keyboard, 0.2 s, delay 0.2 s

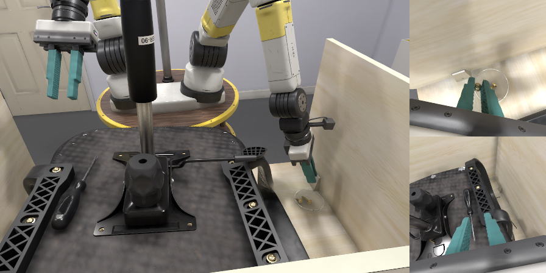R -292 236 515, -4 75 -66, -100 -6 -1, 28. L 306 566 618, 40 92 -2, -38 14 -92, 14. Camera 645, -1 56 83, 100 2 0

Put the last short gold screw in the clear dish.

L> d1 f8 s2 i1 q3 j1 x14
